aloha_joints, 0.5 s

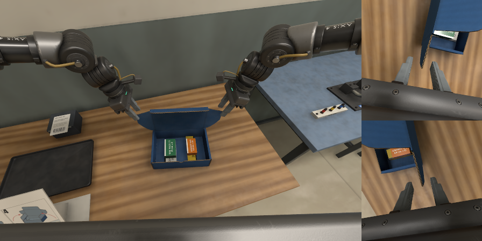R joints 109 32 -125 103 -45 17 -109, 532 -185 214, -1 31 -95, 100 3 0, 36. L joints 102 34 -113 105 -54 11 -105, 525 166 212, 1 -31 -95, -100 -3 0, 37. Torso joints 788. Base. Head -2 53. Camera 125 -3 695, 59 -2 -80, -3 -100 0
[1.788, 0.585, -1.974, 1.835, -0.945, 0.188, -1.835, 0.34, 1.908, 0.558, -2.190, 1.805, -0.783, 0.290, -1.894, 0.33, 0.788, 0.000, 0.000, 0.000, -0.028, 0.933]

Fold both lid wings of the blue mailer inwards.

[1.763, 0.574, -1.976, 1.828, -0.932, 0.163, -1.835, 0.34, 1.874, 0.543, -2.188, 1.796, -0.767, 0.259, -1.890, 0.33, 0.788, 0.000, 0.000, 0.000, -0.028, 0.933]
